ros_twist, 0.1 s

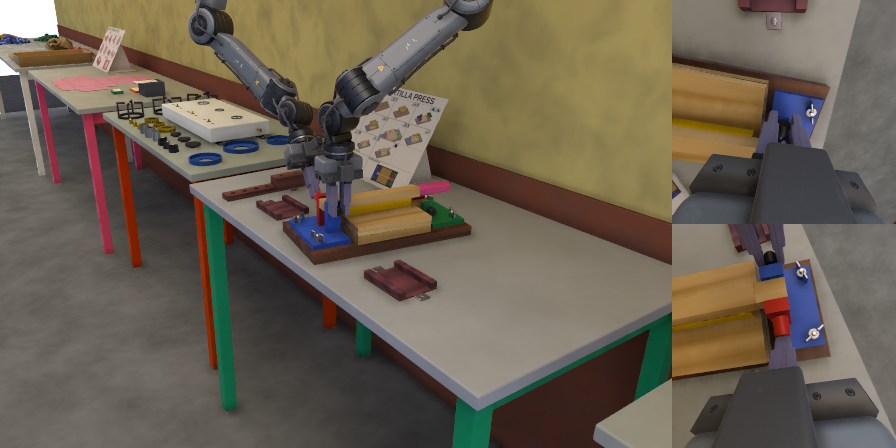R 194 159 918, 31 52 -80, 86 -51 0, 0. L 266 281 923, 1 1 -100, 86 -50 1, 19. Base. Camera 1292 1016 1407, -75 -54 -38, -59 81 0

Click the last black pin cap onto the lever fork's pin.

right_twist: {linear: {x: 0.000, y: 0.000, z: 0.000}, angular: {x: 0.00, y: 0.00, z: 0.00}}
right_gripper: {position: 0.000}
left_twist: {linear: {x: 0.011, y: 0.013, z: -0.012}, angular: {x: 0.00, y: 0.00, z: 0.00}}
left_gripper: {position: 0.000}
cmd_vel: {linear: {x: 0.000, y: 0.000}, angular: {z: 0.00}}
